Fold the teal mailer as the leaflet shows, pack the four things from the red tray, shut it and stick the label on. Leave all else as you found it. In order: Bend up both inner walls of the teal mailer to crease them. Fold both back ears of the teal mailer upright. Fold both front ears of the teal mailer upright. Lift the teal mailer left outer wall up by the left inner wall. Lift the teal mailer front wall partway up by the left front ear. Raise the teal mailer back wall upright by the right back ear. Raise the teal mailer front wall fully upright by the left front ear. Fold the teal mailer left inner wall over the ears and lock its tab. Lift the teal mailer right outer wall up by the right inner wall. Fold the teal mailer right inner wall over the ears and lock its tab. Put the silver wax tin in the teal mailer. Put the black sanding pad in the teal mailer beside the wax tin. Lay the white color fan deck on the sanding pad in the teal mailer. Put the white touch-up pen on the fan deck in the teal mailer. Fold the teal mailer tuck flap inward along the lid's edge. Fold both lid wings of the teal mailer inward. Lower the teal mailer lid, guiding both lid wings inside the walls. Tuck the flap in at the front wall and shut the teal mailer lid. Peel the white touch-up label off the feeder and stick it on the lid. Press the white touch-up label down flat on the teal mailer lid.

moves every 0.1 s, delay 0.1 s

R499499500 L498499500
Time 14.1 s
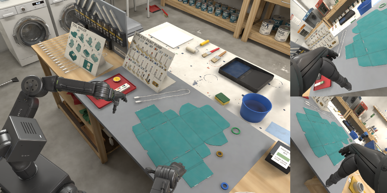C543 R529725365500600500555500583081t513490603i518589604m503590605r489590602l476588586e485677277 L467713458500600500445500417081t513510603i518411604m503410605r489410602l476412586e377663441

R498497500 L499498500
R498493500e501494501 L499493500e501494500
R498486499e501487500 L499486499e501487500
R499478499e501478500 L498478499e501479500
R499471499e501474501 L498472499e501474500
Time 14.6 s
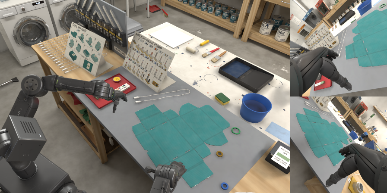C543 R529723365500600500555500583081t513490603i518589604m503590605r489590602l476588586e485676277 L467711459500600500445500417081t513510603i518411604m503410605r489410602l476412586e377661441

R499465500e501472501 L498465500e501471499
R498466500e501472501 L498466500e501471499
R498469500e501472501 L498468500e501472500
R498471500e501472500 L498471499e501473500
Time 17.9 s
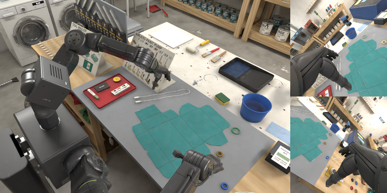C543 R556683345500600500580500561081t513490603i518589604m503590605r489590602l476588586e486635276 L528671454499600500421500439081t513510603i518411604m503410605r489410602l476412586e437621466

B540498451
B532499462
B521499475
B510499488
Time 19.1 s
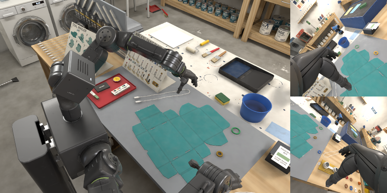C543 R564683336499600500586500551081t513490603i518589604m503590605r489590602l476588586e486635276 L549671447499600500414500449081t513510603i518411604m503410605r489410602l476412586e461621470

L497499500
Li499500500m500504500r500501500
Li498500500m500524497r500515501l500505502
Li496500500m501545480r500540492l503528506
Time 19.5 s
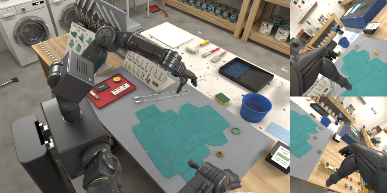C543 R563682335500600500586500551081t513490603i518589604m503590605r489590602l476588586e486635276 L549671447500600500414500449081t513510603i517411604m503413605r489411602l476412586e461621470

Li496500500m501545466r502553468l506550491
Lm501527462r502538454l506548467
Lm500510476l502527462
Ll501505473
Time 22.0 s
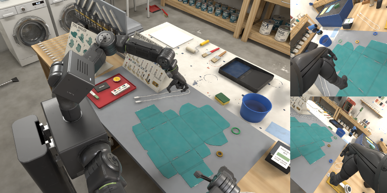C543 R566700348490599513564497577034t513506596i513569591m505537563r491534556l482532551e501653275 L538690460479596483403477489033t513494596i513432591m506464563r491466555l482468550e454639491

R504536527507481499500t500502500i500498500 L475543532486521496500t500498500i500501500
R504537528507481498500t500506500i501493499m500500498r500500498l500500498 L473544533487521493500t500495500i501505499m500500498r500500499l500499499
R503539529507481498500t500501499i500500501m500500499r500500499l500500499 L472547535488520490500t500499499i500499500m500499500r501500500l500499500e470546522
R503540530507482497500i500502501 L471549536489519487500
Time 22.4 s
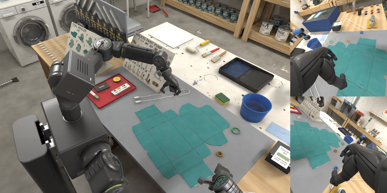C543 R567712357486597518546490588029t513510593i513566591m505537562r491534556l482532550e509666279 L531704470477593473403480515029t513490593i513434591m506464562r491466555l482467550e445654501

R503541530507482496500r500500501l500500501 L470550536491518484500m500500501r500500501
R504542531507482494500 L469550536494516482500
R504543532507482493500 L468551537497514480500l500501500
R504545533506482492500 L467553538500513479500
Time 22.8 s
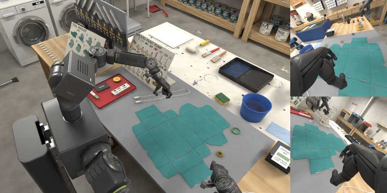C543 R569725367485596523526482595030t513510591i513568592m505537562r491533555l482532550e516680286 L522720481486593467407499536030t513490591i513432591m506463563r492466556l482467550e434669507

R504546534506483491500 L468553537503511478500
R504546534506483491500 L468553536506510478500e469530500
R504546533506484490500 L468551534510508478500e469528498
R504546531505485489500 L469551533512507479500e472526496
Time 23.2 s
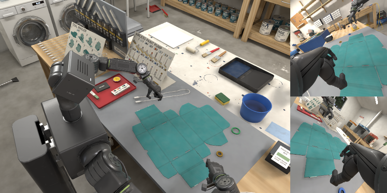C543 R571740378489596527505473596030t513510591i513568592m505537562r491533556l482533550e521695296 L513737493504595469415519548030t513490591i513432591m506464563r492466556l482468550e422682508

R503549523503488490500 L474556528511505483500e481529493
R503550513502492493500 L479560523509504487500e494531491
R502539505 L487547514
R501523501 L493528507
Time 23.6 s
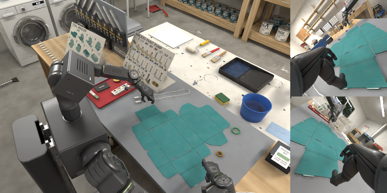C543 R573758387494595530487469594030t513510591i513568592m505537562r491533556l482533550e523707310 L504757504523595479424531557030t513490591i513432591m506464563r492466556l482468550e415693506

L497510502502500499500
hold
hold
R499499499 L499499499
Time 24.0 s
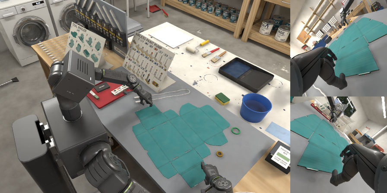C543 R573762387495595531486469594030t513510591i513568592m505537562r491533556l482533550e523708311 L503762505524595481424531558030t513490591i513432591m506464563r492466556l482468550e415694506

hold
hold
R499499499
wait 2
R499505499 L499506500
R499512500 L500512500
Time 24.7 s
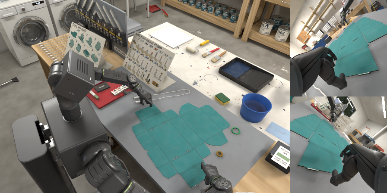C543 R573762387495595530486469594030t513510591i513568592m505537562r491533556l482533550e523708311 L503762505524595481424531558030t513490591i513432591m506464563r492466556l482468550e415694506

R499518500 L499518500e506517493
R499519501 L499518501e507516493
R499514500 L499514501
L499508500
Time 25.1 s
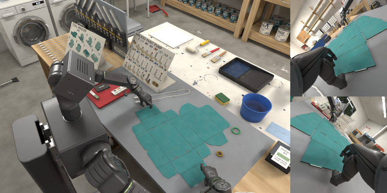C543 R573766387495595531486469594030t513510591i513568592m505537562r491533556l482533550e522710313 L503766505524595481424531558030t513490591i513432591m506464563r492466556l482468550e416698504

hold
hold
hold
R499501501 L501502499t500501500
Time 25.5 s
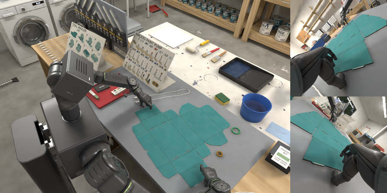C543 R573768387495595530486469594029t512511591i513568592m505537562r491533556l482533550e522711314 L503768505524595482424530558029t513489590i513432591m506464563r492466556l482468550e417699503

R498501502 L501501497
R496501505 L503501494
R494501508 L505501491
R494498507 L504498492
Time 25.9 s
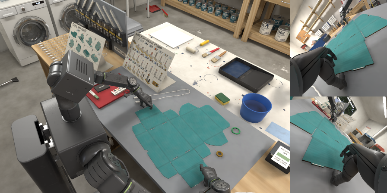C543 R572768388495595530486470594030t512511591i513568592m505537562r491533556l482533550e522711314 L504768505524595482424530558029t512489590i513432591m506464563r492466556l482468550e417699504

R496495505t501500500 L503495494
R497491503 L502491495
R497487503 L501487495t502499500
R495482504t502502499 L501482494
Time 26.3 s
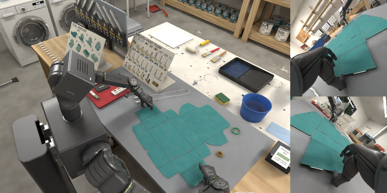C543 R572766389495595530486470594032t512509591i513568592m505537562r491533556l482533550e522711313 L505767503524595482424530558031t511492591i513432591m506464563r492466556l482468550e417698504

R494479506t503503499 L502479493t503497499
R493476509 L505476490
R492475512t503504499e504490495 L507474486t504496499
R490474516e505490496 L509474482t504495498
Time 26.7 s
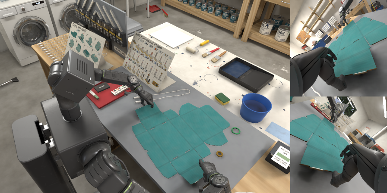C543 R571760390496595530486470594032t511508591i513568592m505537562r491533556l482533550e522709311 L505760502524595482424530558032t511492591i513432591m506464563r492466556l482468550e415695505

R488475519t504505498 L511475479
R486478522 L513479476t504495498
R488483522 L514483478t504496499
R504489509501502500500t503502499 L510489498499498499500e505496501
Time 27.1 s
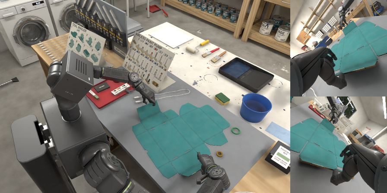C543 R568751396496595530486470594028t513513590i513568592m505537562r491533556l482533550e524705310 L508751497524595482424530558028t513488590i513432591m506464563r492466556l482468550e414691507

R523494497501504500500t502500500 L509494520499496499500e508498500
R535501506501505500500t500498500 L523501527499495499500t500501500e524504496
R536507525501505500500t498497501 L540507519500495499500t498503501e544511491
R533514545500504500500 L555514507500496500500e560517483
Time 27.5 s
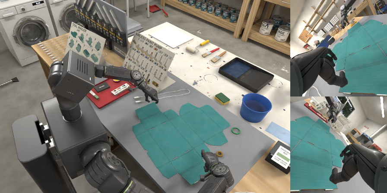C543 R574750398496595531489469595027t515513590i513568592m505537562r491533556l482533550e526705312 L514750501525595482422531555027t515487590i513432591m506464563r492466556l482468550e417691507

R530520554500504500500 L561521499500496500500e567519476
R522529555500504499500t499499500 L558529492501496500500t499501500
R513534550500504499500 L550534487501495500500
R505527535 L533527488
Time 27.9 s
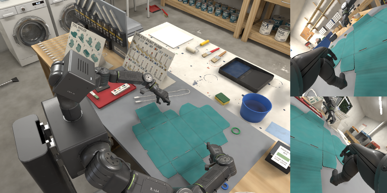C543 R584758414497595531494469595029t513511591i513568592m505537562r491533556l482533550e531708333 L533758502525595482420531552029t513489591i513432591m506464563r492466556l482468550e437696500

R501515519 L517516491
R499505506499502499500 L505505496501499499500
hold
L499499499
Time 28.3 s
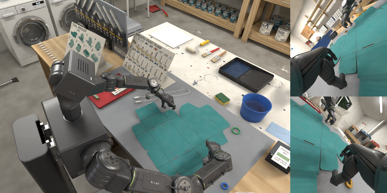C543 R585763421498595531496469595030t513511591i513568592m505537562r491533556l482533550e530709345 L539763499526595483419531550029t513489591i513432591m506464563r492466556l482468550e447701494

hold
R499499500
hold
hold
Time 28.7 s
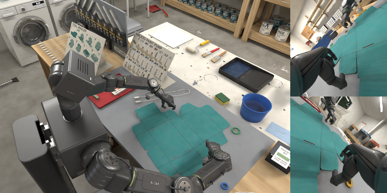C543 R585763421498595530496470595030t513511591i513568592m505537562r491533556l482533550e530709345 L539763499526595484419531550029t513489591i513432591m506464563r492466556l482468550e447701493

R497498500 L497498498
hold
hold
hold
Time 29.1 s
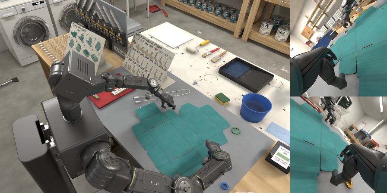C543 R585763421499595530496470595030t513511591i513568592m505537562r491533556l482533550e530709345 L539763499526595484419531550029t513489591i513432591m506464563r492466556l482468550e446701494

hold
R499505500 L499505499
R498511500 L499511499
R497514501 L499514498
R497512502 L500512497
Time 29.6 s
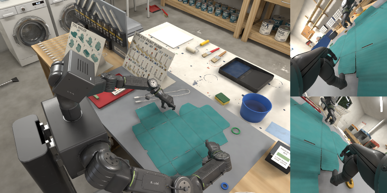C543 R585765421498595531496469595030t513511591i513568592m505537562r491533556l482533550e530710347 L539765499526595484419531550029t513489591i513432591m506464563r492466556l482468550e448702492

R496507504 L502507494
R494502507 L503503492
R494498506 L502498492
R496495504 L501495493
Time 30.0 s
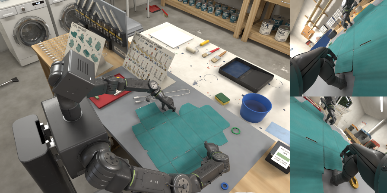C543 R584768423499595530496470595030t513510591i513568592m505537562r491533556l482533550e529711348 L540768498526595484419531550029t512490591i513432591m506464563r492466556l482468550e449703491

R497492503 L501492495
R497488503 L501488495
R496483504501500500500t502502500 L501483494
R495479505t503503499 L502479492t503497499
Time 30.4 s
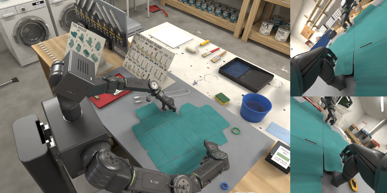C543 R584766423499595530496470595032t511509591i513568592m505537562r491533556l482533550e529710347 L540766497526595484419531550031t511491591i513432591m506464563r492466556l482468550e448703492

R493477508 L504476489
R491475512t504504499 L506475487t504496499e500485508
R489475516 L509475482t505496499
R488478519t505504499e504493499 L511478479
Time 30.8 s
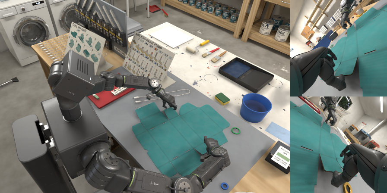C543 R582759425499595530496470595031t510509591i513568592m505537562r491533556l482533550e530709344 L541759495526595484419531550031t510491591i513432591m506464563r492466556l482468550e446699495

R488487521501502500500e503496502 L512486478499498500500t505497499
R488496521501504501500t505502499 L513496478499496500500
R486501525501506501500t505501499 L515502475499494500500
R483505530501508501500 L518506470499492500500t504501500
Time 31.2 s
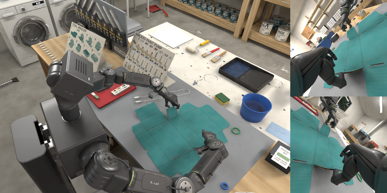C543 R579752430500595530497470595027t512513590i513568592m505537562r491533556l482533550e532707343 L544752490526595485418530549026t513486590i513432591m506464563r492466556l482468550e446694497

R482512535500510501500t504497501 L522512466499490500500t504504501
R482518536501511500500t504494502 L523519466499489499500t503506502
R484525533501511500500t502489503 L521525469500489499500t501511503
R485518529502510499500t501494501 L518518473500490498500t500506501
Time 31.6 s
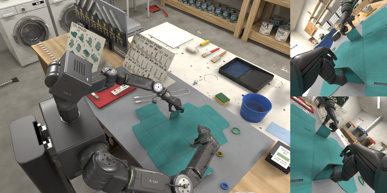C543 R574754440502596530507470595026t516514590i513568592m505537562r491533556l482533550e531708346 L550754481527596487413530540026t516486590i513432591m506464563r492466556l482468550e450694495

R484516521501509499500t499496500 L510516476500491499500t499504500
R487517515501508499500 L506517481500492499500t499502500
R492518511t498499500 L505517487t498501500
R496517508500503500500t498500500 L504516492t499500500
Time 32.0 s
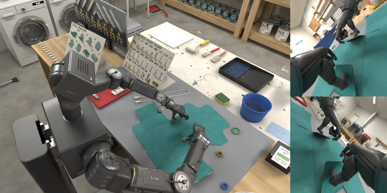C543 R570760448505595530517469594032t515508591i513568592m505537562r491533556l482533550e529711350 L555761473529595490410531531032t515492591i513432591m506464563r492466556l482468550e455694492

R497511504 L502511496t499499499
R498503501t499501499 L500504498t499498499
R501490495500498500500t499502499 L496489503501502500500t499498499e499494504
R504476489500496500500 L492476508501504500500e493487512
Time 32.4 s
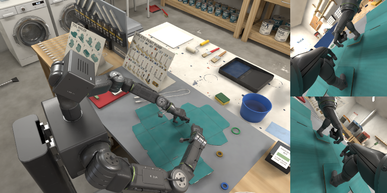C543 R569765450506595530519469593031t513509591i513568592m505537562r491533556l482533550e527712352 L557765472529595490409531529030t513491591i513432591m506464563r492466556l482468550e457696489

R507463483500492500500 L489462514500508500500t499499500e487483517
R506454478500489500500 L484455515500511500500e481481521
R496452470500487500500e513481468 L473451511499513500500e472478526
R483455462500487500500e510483456 L459455504500513500500
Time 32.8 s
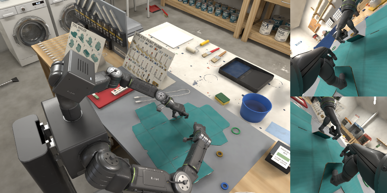C543 R571756446504595530513469594030t513510591i513568592m505537562r491533556l482533550e530709348 L554756475528595489411530535029t512489591i513432591m506464563r492466556l482468550e453691494

R470471451500488500500e502489444 L443470498500512500500
R462487444500490500500e494495438 L432487495500510500500
R458500439500491500500e487497435 L426500494499508500500
R458506438500492501500 L425506494499508500500
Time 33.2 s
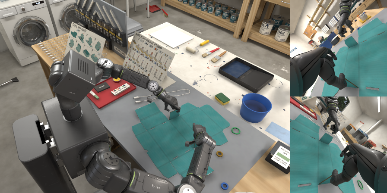C543 R565745432501595531500469595030t513511591i513568592m505537562r491533556l482533550e532705331 L539745476527595486417531546029t512489591i513432591m506464563r492466556l482468550e440683504

R457509437500493501500 L424509494499507500500
R457511438500493501500 L425511494499507501500
R457517440500493501500 L426517492500507501500
R458526444500493501500 L430525491500507501500
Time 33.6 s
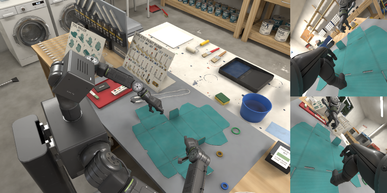C543 R551747413499595531493469595030t513511591i513568592m505537562r491533556l482533550e526703310 L515747474527595483421531552029t512489591i513432591m506464563r492466556l482468550e419684508

R463539453 L441538491e462512496
R470547464500496501500 L454546493499504501500
R481539478 L472538495
R491523489 L485523497
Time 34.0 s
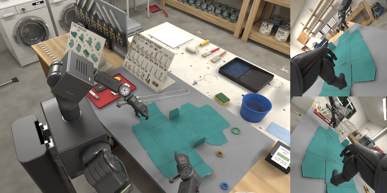C543 R539757397496595531487469594030t513511591i513568592m505537562r491533556l482533550e518701297 L495757472525595482424531557029t512489591i513432591m506464563r492466556l482468550e405687507

hold
hold
L499500500
hold
